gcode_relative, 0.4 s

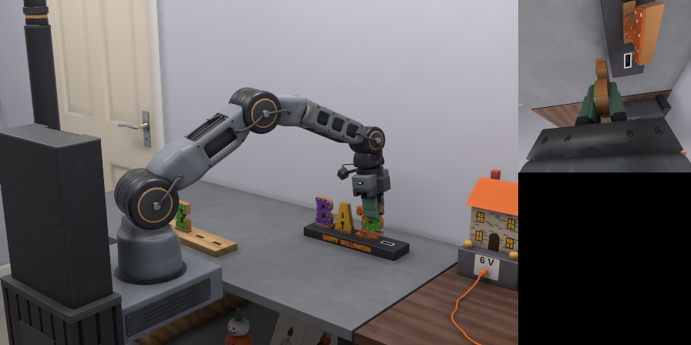R 619 -220 131, 2 -15 -99, 100 1 2, 16. Base. Camera -773 -1086 679, 71 65 -26, 67 -74 -2

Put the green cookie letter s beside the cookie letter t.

G91 G1 X44.8 Y-12.3 Z-11.6 A0.0 B0.0 C0.0 S0.0
